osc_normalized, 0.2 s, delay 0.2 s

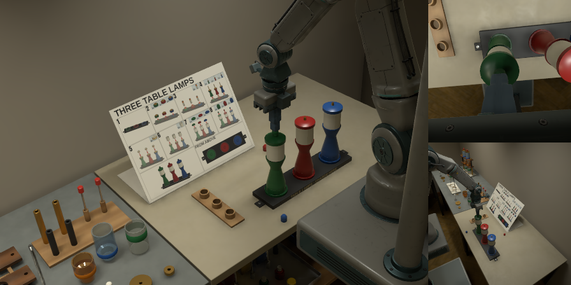R 447 17 1025, 1 1 -100, -1 -100 -1, 0. Base. Camera -512 909 1899, 67 -48 -57, -62 -78 -7

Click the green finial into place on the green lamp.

[-0.077, 0.004, 0.036, 0.000, 0.000, 0.000, 1.00, 0.000, 0.000, 0.000]
